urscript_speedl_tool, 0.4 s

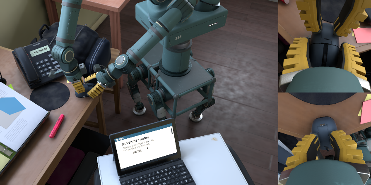R -259 1024 992, 21 98 4, -26 1 96, 22. L -222 1049 1002, -82 53 -22, -26 0 97, 56. Camera 1830, 0 73 68, 100 0 0

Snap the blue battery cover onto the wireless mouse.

speedl(in_tool([-0.003, 0.000, -0.016, 0.00, 0.00, 0.00]), a=5) # right
rq_move(195) # right
speedl(in_tool([0.000, 0.000, 0.000, 0.00, 0.00, 0.00]), a=5) # left
rq_move(121) # left
